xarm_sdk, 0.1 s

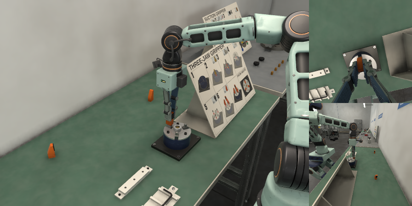R 481 -106 971, 0 0 -100, 1 -100 0, 15. Base. Camera -5 614 1573, 51 -67 -54, -79 -61 0
arm.set_servo_cartesian([480.5, -105.5, 971.5, -179.7, 0.2, 0.4])
arm.set_gripper_position(91)
base.move(0.0, 0.0, 0.0)

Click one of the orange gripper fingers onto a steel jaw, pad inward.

arm.set_servo_cartesian([481.5, -105.6, 969.6, -179.7, 0.1, 0.4])
arm.set_gripper_position(1)
base.move(0.1, -0.1, 0.0)
